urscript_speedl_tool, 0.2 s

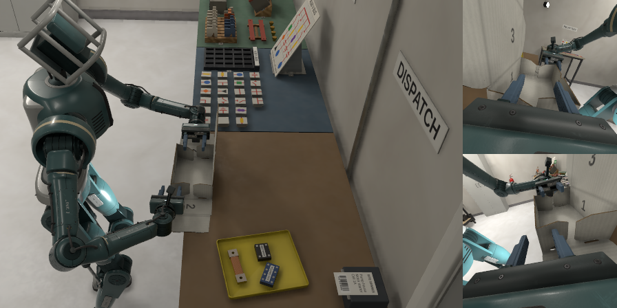R -173 1172 1147, 3 24 97, 100 -1 -3, 48. L -104 1145 1353, -2 2 -100, -100 0 2, 59. Base. Camera 2125, 2 66 75, 100 -3 0

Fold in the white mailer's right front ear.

speedl(in_tool([-0.040, -0.021, -0.141, -0.23, -0.09, -0.39]), a=5) # right
rq_move(172) # right
speedl(in_tool([0.000, 0.000, 0.000, 0.00, 0.00, 0.00]), a=5) # left
rq_move(116) # left
set_base([0.000, 0.000, 0.00])
